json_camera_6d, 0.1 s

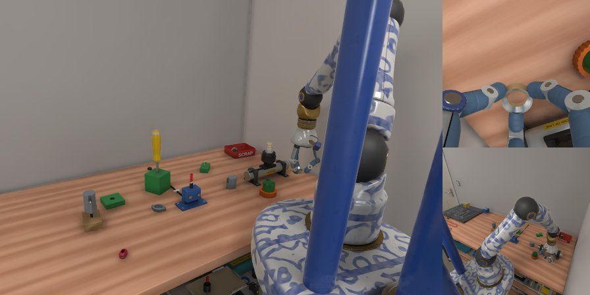R 274 72 1091, -4 94 35, -94 -15 29, 28, tips 0 -21 146, 19 11 146, -20 12 146. Base. Camera 506, 4 -94 -34
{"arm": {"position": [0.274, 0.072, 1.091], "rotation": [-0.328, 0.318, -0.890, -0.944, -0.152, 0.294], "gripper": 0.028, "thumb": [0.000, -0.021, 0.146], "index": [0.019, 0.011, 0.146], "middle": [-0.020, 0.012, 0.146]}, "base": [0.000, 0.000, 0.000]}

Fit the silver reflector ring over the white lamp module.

{"arm": {"position": [0.270, 0.021, 1.080], "rotation": [-0.312, 0.320, -0.895, -0.949, -0.146, 0.278], "gripper": 0.013, "thumb": [0.000, -0.008, 0.140], "index": [0.003, 0.002, 0.137], "middle": [-0.005, 0.003, 0.138]}, "base": [0.000, 0.000, 0.000]}
